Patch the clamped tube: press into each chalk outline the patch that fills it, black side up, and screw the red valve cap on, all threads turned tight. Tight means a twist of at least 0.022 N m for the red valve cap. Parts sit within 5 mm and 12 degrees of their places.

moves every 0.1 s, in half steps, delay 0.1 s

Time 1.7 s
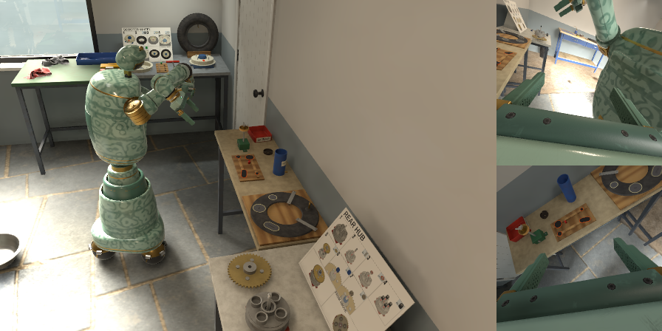C533 R445702660568573505495511401110e423671728 L410725779496507400401487503110e352761842

hold
R498494498 L498494498e497490506
R498482498e480472503 L498482498e492470513
R496466499e466452505 L496466499e488446516
R494452499502500498500e464444505 L496452499500500498500e488432516
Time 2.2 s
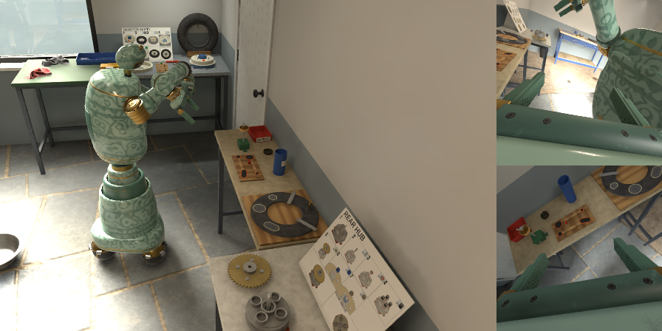C533 R445698660568573505495511401110e419666728 L410721779496506400401487503110e351755845

R496444499e466444503 L496442501e492428513
R498450500e474452503 L500448500e493436507
R500456500e480458503 L500456500e492442503
R500458500e482460502 L500458500e492444501
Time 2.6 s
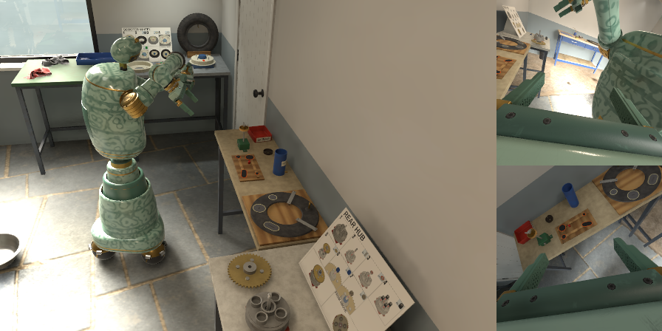C533 R445686660568573505495511401110e413655729 L410709779496507400401488503110e349741846

R500456500e482460502 L500458500e492444501
R500458500e484462502 L500458500e494446501
R500460500e486462502 L500460500e494446501
R500462500e486462502 L500462500e492448501
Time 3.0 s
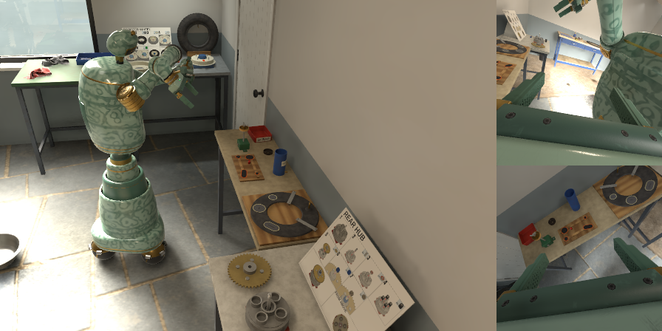C533 R445679660568573505495511401110e410647729 L410702779496507400401488503110e348730847

R500466500e486464504 L500466500e492450499
R500476502498500502500e490470503 L500476500e492456499
Re494486503 L500492500500500502500e494474501
R502498500500500500500
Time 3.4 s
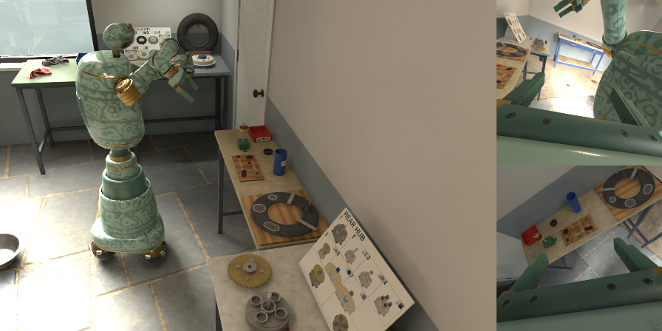C533 R445674660567574504495510401110e408641730 L410697779496507400401488503110e346721847

R502500500 L502500502
hold
hold
hold
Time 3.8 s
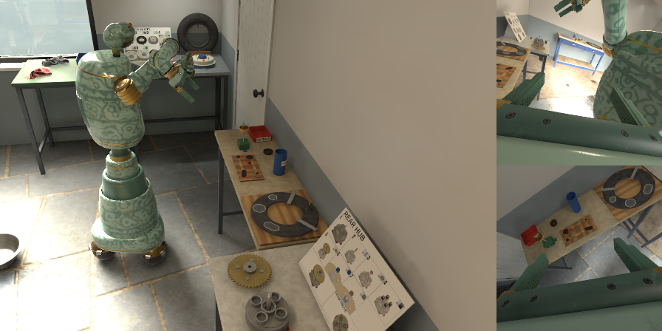C533 R445674660568573505495511401110e408641730 L410697780496507400401487503110e346721847

B501497498
B503492493
B506486489
B508481485
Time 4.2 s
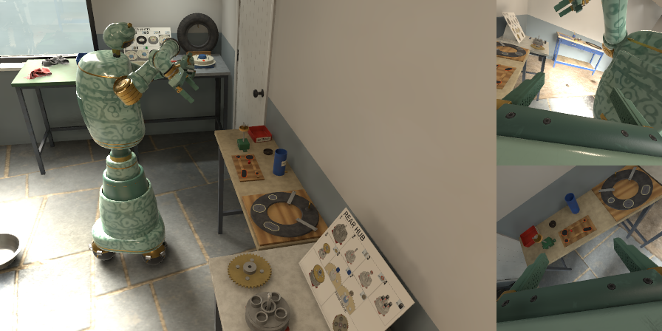C533 R446674656568573503493511401110e410641726 L413697776494507400401487505110e351721844

B510475480
B512470476
B515465472
B516460468
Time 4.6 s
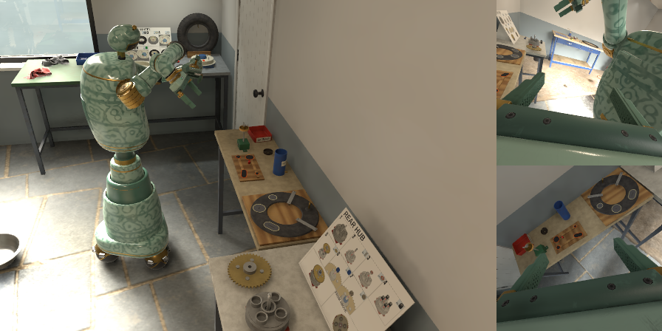C533 R451674639568573499487511401110e420641711 L426697761487507401402487512110e369721833

B518456464
B519451461
B521447458
B522443455
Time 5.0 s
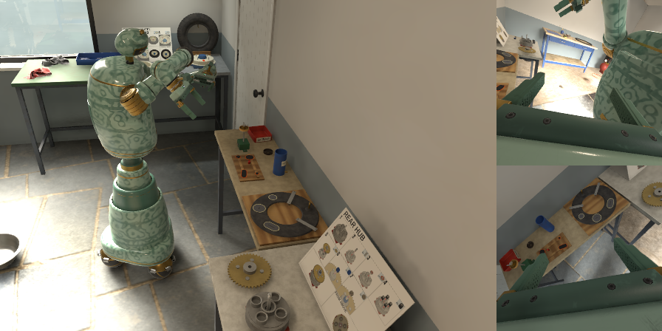C533 R456674610568573491475511404110e433641685 L445697734476506403403487523110e396721812

B523441452
B524438450
B525434448
B525433448
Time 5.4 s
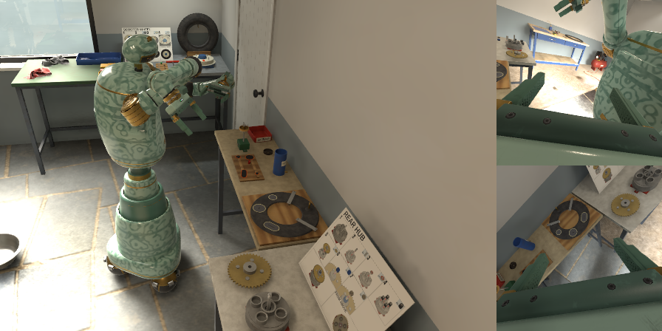C533 R457674572565573481462511408110e446641650 L465697696462507408408487537110e428721781

B526431446
B526430445
B526430444
B526430444
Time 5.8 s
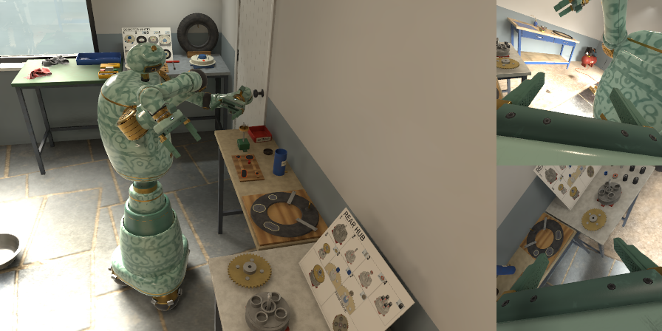C533 R453674530561573471447511416110e454641609 L480697651448507415415487551110e457721741

R496498501 B527430444
B526432446
B525433447
B525433447
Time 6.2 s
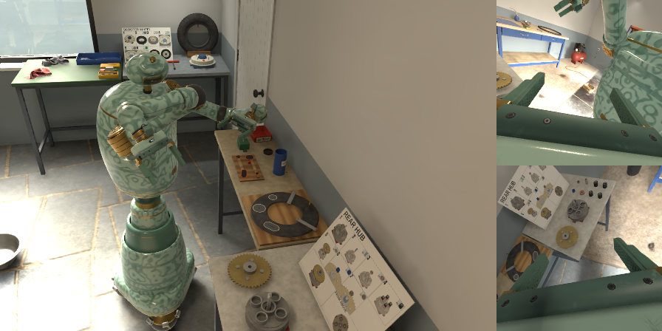C533 R441674490556573461434511425110e455641567 L488697605435506425425487564110e480721697

B524436449
B524439451
B523442454
B521445456
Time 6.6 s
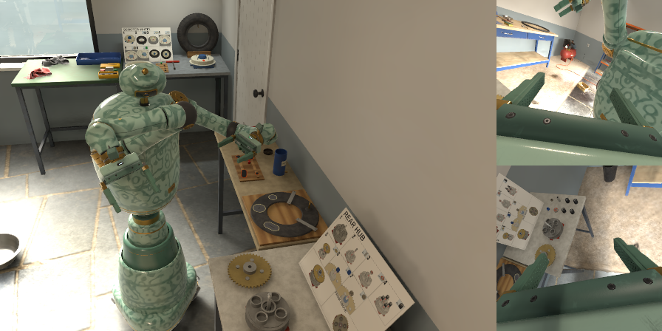C533 R425674455550573454424511436110e450641530 L488697563424507435435487575110e494721655

B519449460
B519453463
B517457466
B515462469
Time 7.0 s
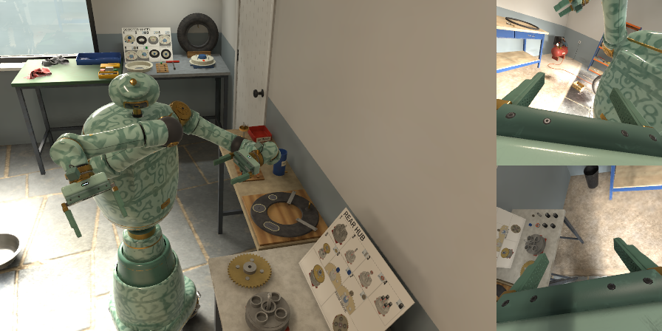C533 R409674431544573448417511445110e442641503 L484697530417507444444487582110e500721622

B513468474
B512473478
B509478482
B507483487
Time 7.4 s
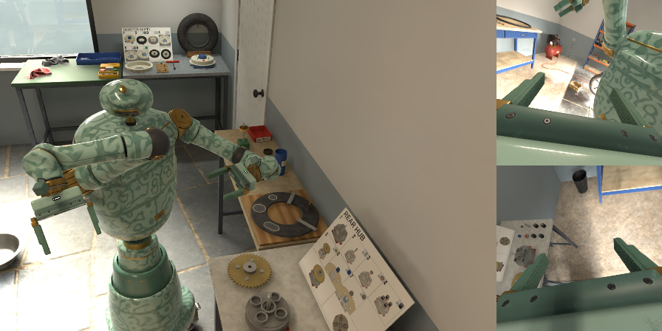C533 R398674416540573445414511451110e437641486 L480697510414507450450487585110e502721602

B505489491
B502495496
hold
hold
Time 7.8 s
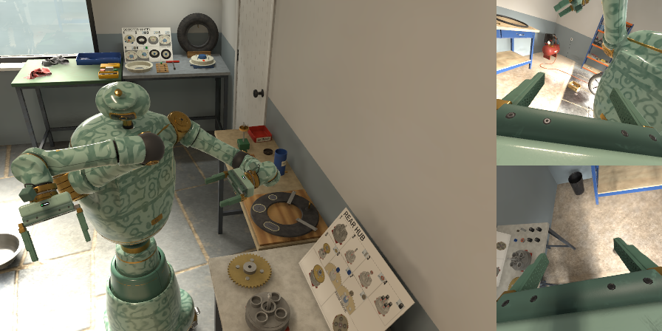C533 R396674414540573445413511452110e435641482 L479697507413507451451487586110e502721597

hold
hold
hold
L502498502498498502500
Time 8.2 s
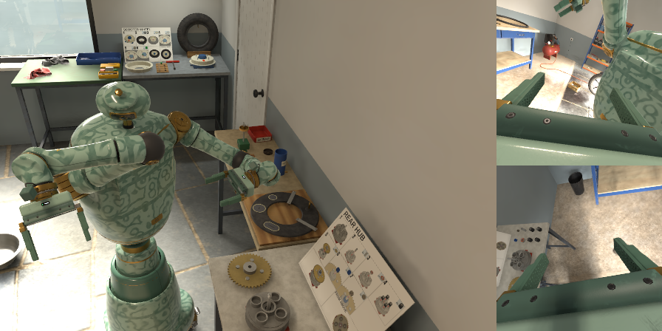C533 R396674414540573445413511452110e435641483 L479697507413507451450487586110e502721597

L508496501497494505500
L518492502495486507500
L529488502491480511500e492514529
L541486505488474516500e487518538
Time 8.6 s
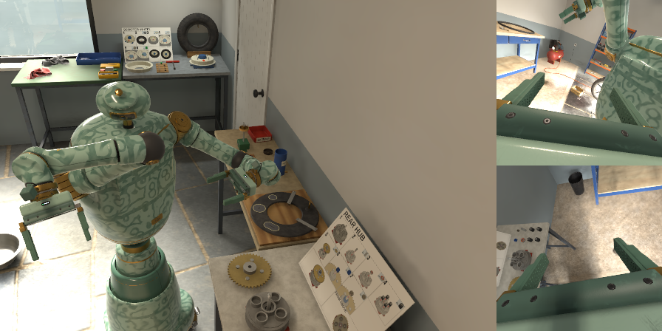C533 R396674414540573445413511452110e435641483 L483696507418500443444488582110e501723600

L554484509486466518500e482522545
L567480515485460522500e475526554
L580480522485454526500e470526561
L595480532486448528500e467524567
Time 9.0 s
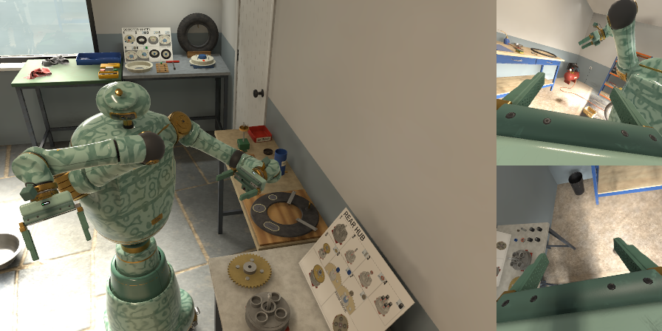C533 R396674414540573445413511452110e435641483 L500691511443479421422483560110e497728611

L607480546486442532500e462520574
L617484559488438534500e458514578
L625488576488434534500e454508581
L632496593490428528500e450504581
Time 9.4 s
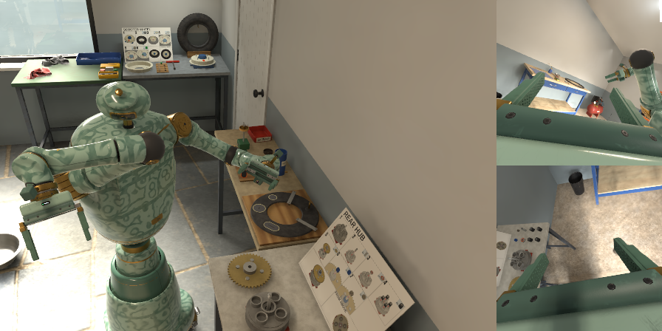C533 R396674414540573445413511452110e435641483 L522689522484465408409469528110e488730627

L630508608495422511500e444502576
L624518626501414496500e438500575
L612522640510412486500e437494571
L599528646517416490500e438490565
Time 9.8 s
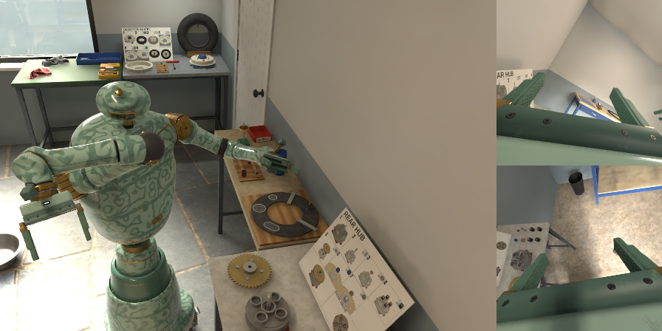C533 R396674414540573445413511452110e435641483 L548692548539466414409469471110e476729644

L583540648516424502500
L569558650514432514500
L555566650513438520500
L540566650513440522500e441478544
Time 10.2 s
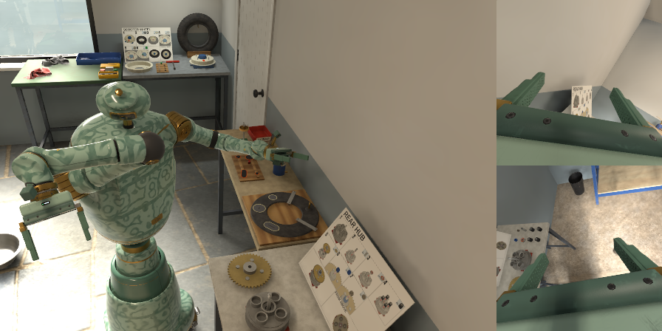C533 R396674414540573445413511452110e435641483 L563704580578480441438470428110e463726656

L526560648515444520500e445478538
L513552644517448518500e451470537
L504542637518452516500
L499532623520456513500
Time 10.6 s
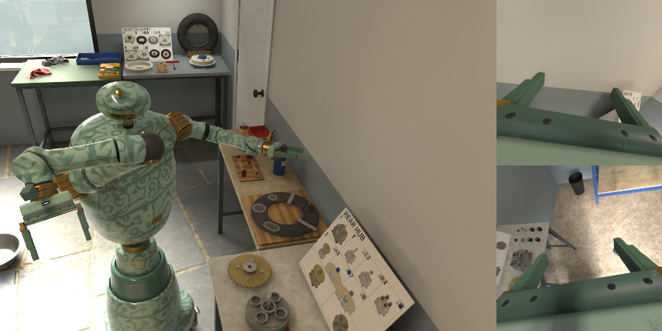C533 R396674414540573445413511452110e435641483 L567715611596497473473474407110e452719664

L493524610520460511500
L487518601518464512500e475466522
L485512585515470510500e480464519
L487506568515476506500e486470514
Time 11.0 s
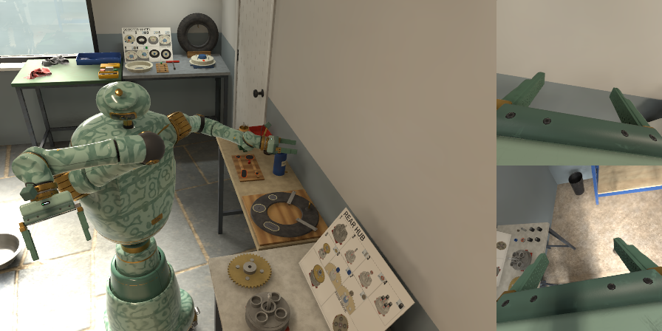C533 R396674414540573445413511452110e435641483 L564719632600506498499485401110e447712669

L489502554513480504500e489480510
L490502542509484505500e493484507
L493500525505490503500e495490505
L496500513502494502500e498494502
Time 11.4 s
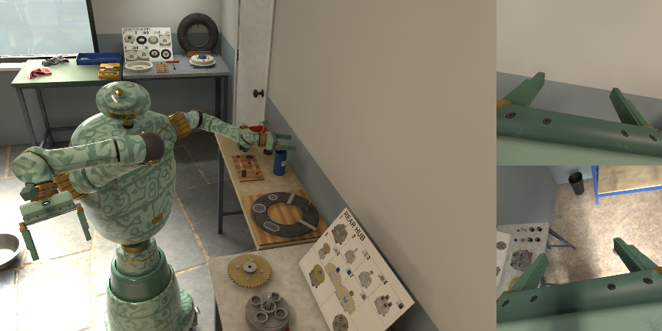C533 R396674414540573445413511452110e435641483 L562719641599509509510492401110e445709670

hold
hold
L500498500
hold
L499500504
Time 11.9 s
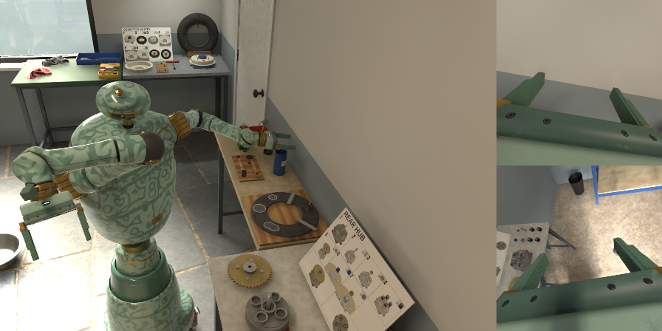C533 R396674414540573445413511452110e435641483 L562719642599509511511493401110e445708670

L499502520498492502500
L497508555497480505500
L491516596491464511500e486514498
L475530630488450518500e483522494
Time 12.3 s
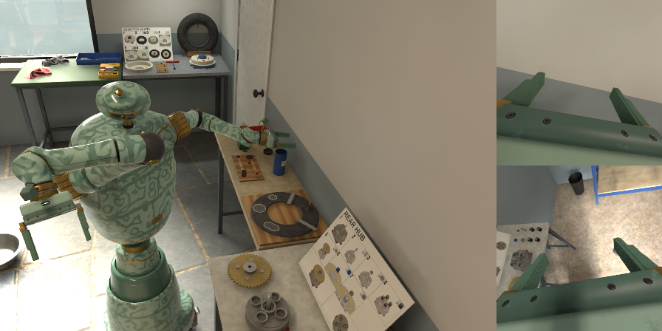C533 R396674414540573445413511452110e435641483 L561721653596514524525490404110e443709670

L454546654485440526500e481524493
L430566665481434535500e477526491
L406580658473434542500e476530489
L387590634468440549500e478536485
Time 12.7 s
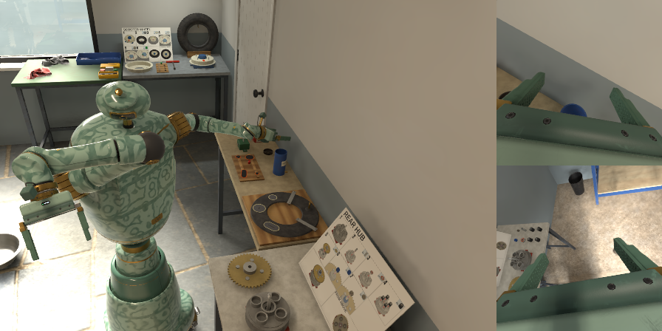C533 R396674414540573445413511452110e435641483 L544736689566545561571490430110e438715668

L378596599463450553500e481538482
L380594565459464554500e485536482
L393586533456480548500e489538479
L414572506455494538500e493536479
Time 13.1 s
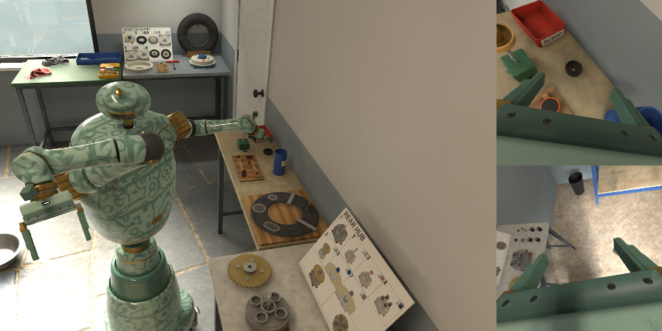C533 R396674414540573445413511452110e435641483 L523753701533576555586500448110e434723665

L434558489458502530500e497530480
L451542482464504521500e500524484
L470526484476504513500e502516488
L485512492489504508500e501508494
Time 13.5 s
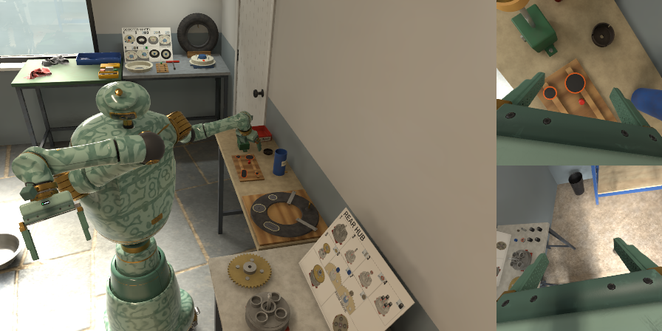C533 R396674414540573445413511452110e435641483 L512763698521592533584500446110e433728661

L495504497496502503500
hold
hold
L503514506500498500460
L506532511498496500460
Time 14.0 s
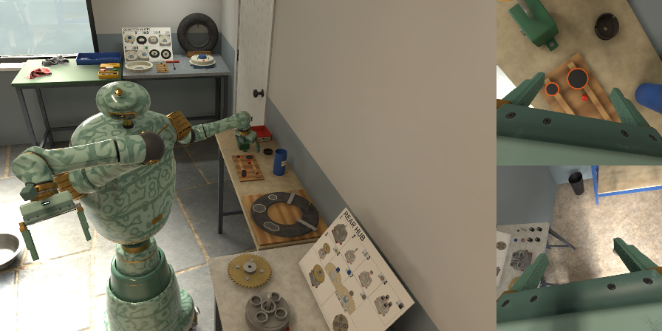C533 R396674414540573445413511452110e435641483 L512764697520593531584500446110e434729660

L508544513498494500464
L508544511500494500500
L505542507500496500500
L503536506
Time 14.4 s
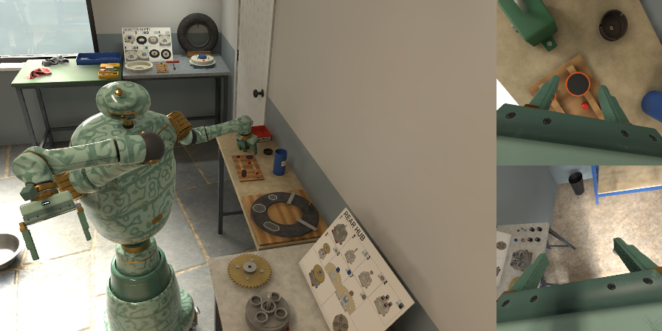C533 R396674414540573445413511452110e435641483 L513773700518593531586500449066e436731659

L501530504500498500500
L500522502
L500512500
hold
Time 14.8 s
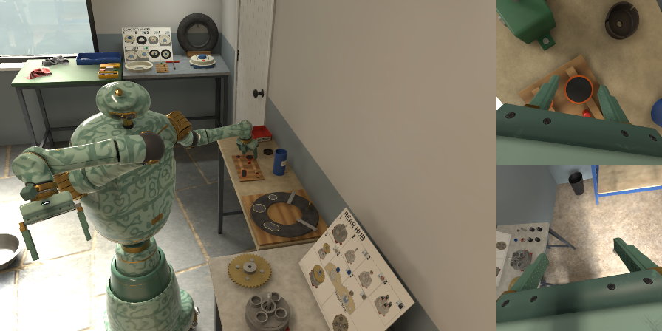C533 R396674414540573445413511452110e435641483 L514779700518593531586500450066e437732658

hold
L500500500500500500476
hold
hold
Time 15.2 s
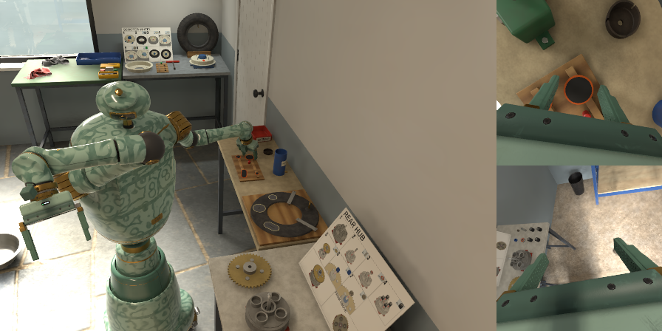C533 R396674414540573445413511452110e435641483 L514780700518593531586500450049e437732658

hold
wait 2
L499472492500502500500
L499448478500504500500
L502454443498512500500e488502500
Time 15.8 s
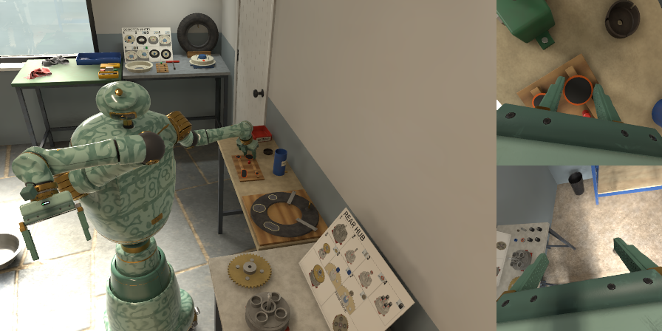C533 R396674414540573445413511452110e435641483 L514776699518593531586500449049e436731659

L504474411498520500500e485512490
L506490392498524502500e482514488
L505498388498528502500e487510492
L505500388496530503500e491510493
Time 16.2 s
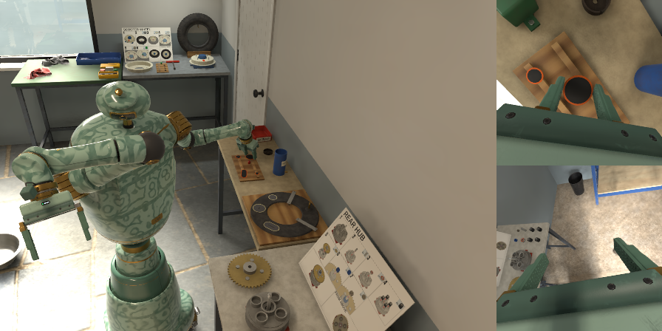C533 R396674414540573445413511452110e435641483 L515771678523593527576500435049e432733657

L505498386496532503500e497506494
L505498386496532503500e501504496
L505498386498534502500e508504497
L505496386498534502500e516502498
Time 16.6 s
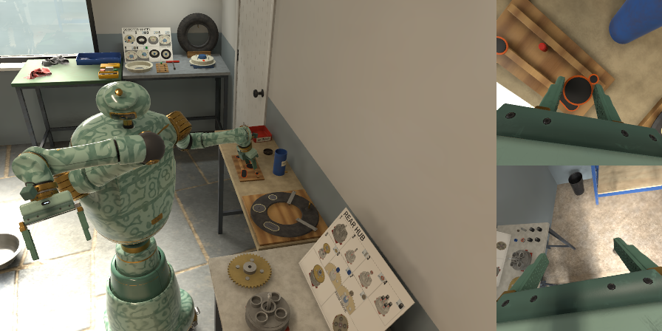C533 R396674414540573445413511452110e435641483 L516770658527594522562500422049e432734656

L506496384496534503500e524500501
L505494386496534503500e532500500
L503496389498534502500e538500499
L505494386498534500500e546498498
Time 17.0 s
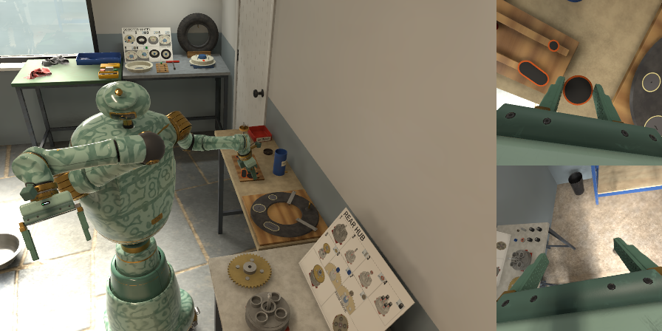C533 R396674414540573445413511452110e435641483 L518769631530595513538501408049e439734656

L505494386498534502500e556498494
L503494389498532502500e565498489
L503492389498528502500e571498484
L503492389498526502500e575498476
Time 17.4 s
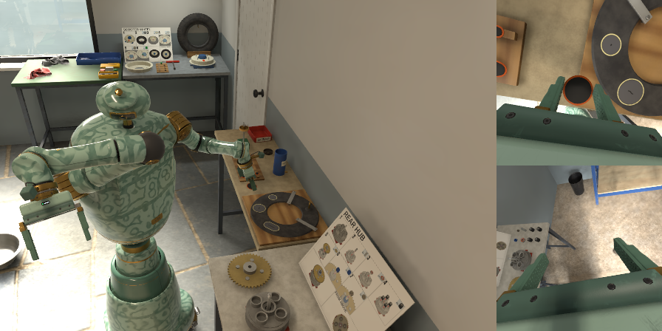C533 R396674414540573445413511452110e435641483 L519768610531595507519501402049e452734654

L504490395498524502500e574502466
L503502415498518500500
L502512439498510500500
L500510468
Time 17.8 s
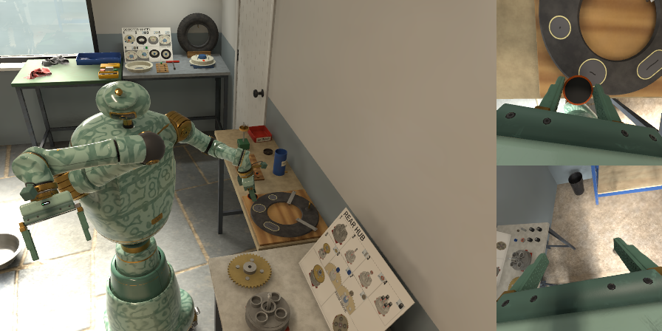C533 R396674414540573445413511452110e435641483 L519768590531595502504501400049e464735646

hold
L500500498
hold
L502500500
